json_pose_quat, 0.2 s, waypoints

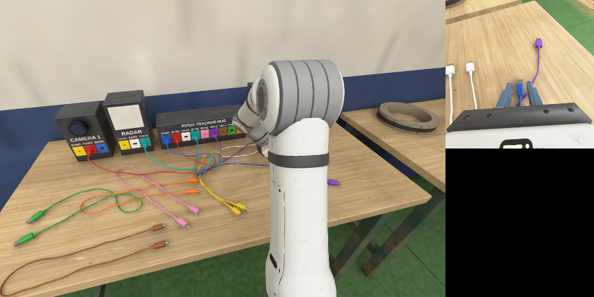R 520 -204 36, -19 -67 -72, -96 27 0, 30. Base. Head -12 38. Camera 8 133 530, 77 -16 -61, -20 -98 0
{"arm": {"position": [0.520, -0.204, 0.036], "rotation": [0.301, 0.561, -0.737, 0.227], "gripper": 0.030}, "base": [0.000, 0.000, 0.000], "head": [-0.202, 0.659]}

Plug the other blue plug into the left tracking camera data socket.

{"arm": {"position": [0.522, -0.204, 0.016], "rotation": [0.310, 0.538, -0.753, 0.218]}, "base": [-0.001, 0.000, -0.001], "head": [-0.187, 0.665]}
